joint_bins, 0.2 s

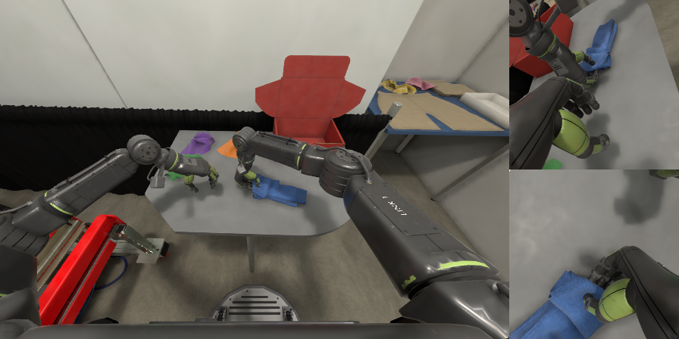R joints 76 0 -90 54 78 -81 -29, 512 -2 805, -6 -60 -80, 8 80 -60, 15, tips 16 34 122, 21 63 124, 4 66 124, -13 64 122, -27 66 110. L joints 51 54 -53 106 86 -66 -27, 453 177 878, 0 0 -100, -37 93 0, 41, tips 15 -19 124, 21 -75 125, 4 -75 125, -13 -75 122, -28 -77 109. Torso joints 393. Base. Head 0 48. Camera 102 2 1360, 67 0 -74, 0 -100 0

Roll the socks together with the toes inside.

128 129 128 130 128 128 129 0 128 129 128 128 127 127 128 127 127 128 126 128 128 126 128 128 128 128 128 128 128 128 109 128 128 128 128 128 128 128 128 128 128 128 128 128 128 128 128 128 128 128 128 128
